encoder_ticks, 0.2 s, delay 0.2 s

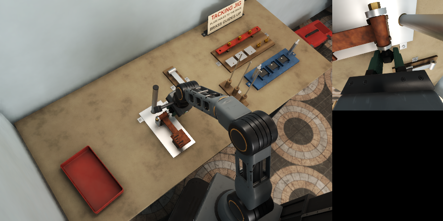R joints 33 22 110 9 38 -106, 456 -239 57, 22 -3 -98, 89 -41 21, 28. Torso joints 414. Base. Camera 295 303 1088, 16 -45 -88, -88 -47 8
2429,2294,3297,2154,2476,845,28,414,0,0,2048

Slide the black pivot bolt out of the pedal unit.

2452,2319,3254,2136,2538,840,0,414,0,0,2048
